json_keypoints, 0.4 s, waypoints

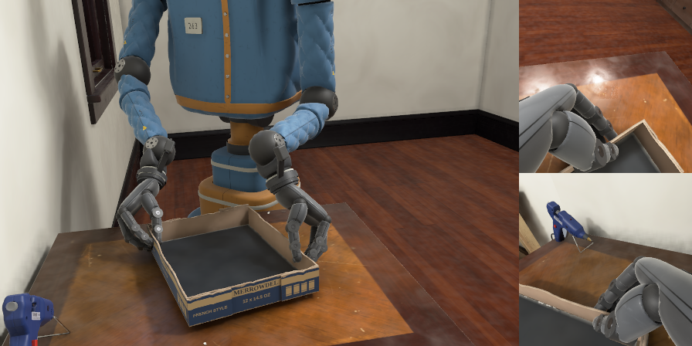R 538 150 649, 21 70 -69, 91 -39 -12, 0, tips 17 36 123, 24 51 124, 6 52 124, -13 51 122. L 438 445 651, 66 20 -73, 62 -68 38, 2, tips 17 -35 123, 24 -53 125, 6 -54 124, -13 -52 122. Camera 1104 830 1086, -77 -55 -33, -57 82 -4
{"right": {"points": [512.7, 66.0, 731.8, 528.7, 153.5, 650.7, 546.9, 145.7, 648.3], "thumb": [16.8, 36.0, 123.4], "index": [23.9, 51.5, 124.4], "middle": [5.6, 52.4, 123.9], "ring": [-12.9, 51.3, 121.6]}, "left": {"points": [359.0, 421.4, 738.1, 445.0, 437.8, 655.3, 431.3, 452.7, 646.9], "thumb": [16.7, -35.0, 123.3], "index": [24.0, -52.7, 125.2], "middle": [5.6, -54.1, 123.6], "ring": [-13.0, -51.8, 121.6]}}

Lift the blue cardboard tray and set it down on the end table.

{"right": {"points": [497.7, 71.3, 778.2, 513.5, 158.9, 697.1, 531.8, 151.1, 694.7], "thumb": [18.1, 45.7, 120.8], "index": [23.9, 47.5, 123.5], "middle": [5.6, 49.4, 122.9], "ring": [-12.9, 48.5, 120.0]}, "left": {"points": [343.2, 426.1, 784.2, 428.8, 442.5, 701.2, 416.4, 456.2, 693.5], "thumb": [17.9, -45.5, 120.0], "index": [23.1, -44.7, 122.1], "middle": [5.6, -52.9, 122.7], "ring": [-13.0, -49.4, 120.6]}}
